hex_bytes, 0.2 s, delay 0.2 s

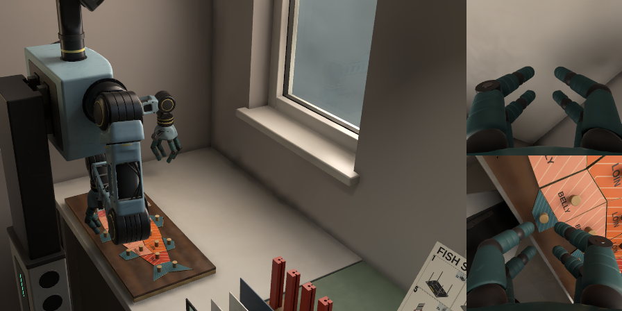R -360 975 1464, 0 100 0, 99 0 13, 24, tips 19 -20 131, 19 20 131, -19 19 131, -19 -19 131. L -223 974 1944, 1 100 0, -92 1 39, 24, tips 19 20 131, 19 -20 131, -19 -20 131, -19 20 131. Base. Camera 1872, 1 44 90, 100 -3 0

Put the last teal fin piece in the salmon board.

7FA7F47FE800800800CAB80080080080080080080080080080080080080A8077F9800800800C91800800800800800800800800800800800800695800800
